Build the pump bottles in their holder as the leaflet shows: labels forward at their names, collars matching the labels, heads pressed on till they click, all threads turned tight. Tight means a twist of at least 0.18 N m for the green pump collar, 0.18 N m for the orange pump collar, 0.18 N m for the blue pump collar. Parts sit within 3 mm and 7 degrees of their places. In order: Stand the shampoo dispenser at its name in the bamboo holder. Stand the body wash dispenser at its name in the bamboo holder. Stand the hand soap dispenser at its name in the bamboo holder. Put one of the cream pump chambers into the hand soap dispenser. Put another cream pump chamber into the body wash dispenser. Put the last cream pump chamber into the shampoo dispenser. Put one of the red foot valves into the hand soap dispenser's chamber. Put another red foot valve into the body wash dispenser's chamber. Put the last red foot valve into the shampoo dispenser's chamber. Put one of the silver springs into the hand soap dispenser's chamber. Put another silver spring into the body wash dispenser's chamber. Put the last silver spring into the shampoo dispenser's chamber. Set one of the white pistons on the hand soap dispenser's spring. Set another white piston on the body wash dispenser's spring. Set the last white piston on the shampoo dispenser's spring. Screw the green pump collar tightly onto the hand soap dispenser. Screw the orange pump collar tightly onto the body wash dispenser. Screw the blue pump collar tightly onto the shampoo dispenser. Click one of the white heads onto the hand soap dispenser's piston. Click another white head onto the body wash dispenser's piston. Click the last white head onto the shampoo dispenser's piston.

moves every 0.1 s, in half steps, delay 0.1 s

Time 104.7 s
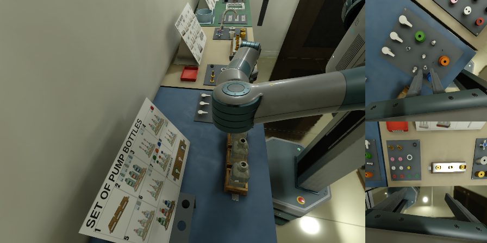C550 R606603507500600500538500592128e685510526 L555654395500600500586500551024e525576316

hold
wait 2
L501498496
hold
hold
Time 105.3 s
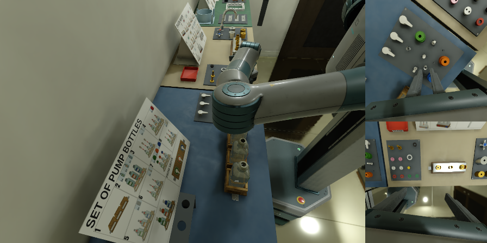C550 R606603507500600500538500592128e685510526 L555654395500600500586500551024e525576316

hold
L498526499
L495550497
L495566497
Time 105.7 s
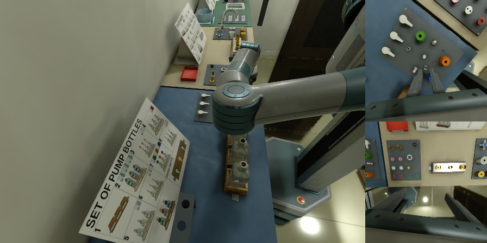C550 R606603507500600500538500592128e685510526 L555658394500600500586500551024e525579316

L498560499
L499542498500500500500
hold
L501506498
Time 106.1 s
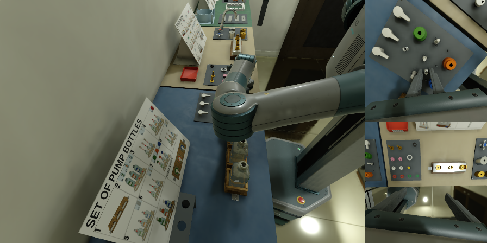C550 R606603507500600500538500592128e685510526 L554666394500600500586500551024e525584316

hold
L501500498
hold
hold
L501498498500500500476
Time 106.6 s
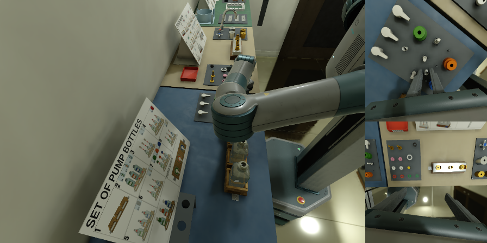C550 R606603507500600500538500592128e685510526 L554667394500600500586500551024e525585316

hold
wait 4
L500496500
L500494500
L501480498
